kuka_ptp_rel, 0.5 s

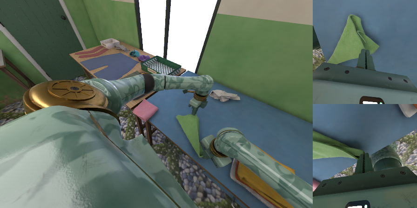R joints 70 11 -93 96 92 -96 -50, 383 32 837, 0 9 -100, -26 -96 -9, 3. L joints 65 33 -67 75 104 -106 -16, 533 218 856, -7 -9 -99, 100 6 -7, 2. Torso joints 344. Base. Head 52 49. Camera 112 62 1377, 41 52 -75, 78 -62 0

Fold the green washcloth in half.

R: PTP_REL {A1 4.32, A2 3.91, A3 4.76, A4 6.13, A5 3.05, A6 1.82, A7 17.59}
R: GRIP(0.0)
L: PTP_REL {A1 -0.95, A2 12.35, A3 5.67, A4 15.05, A5 4.51, A6 2.76, A7 -2.74}
L: GRIP(0.0)
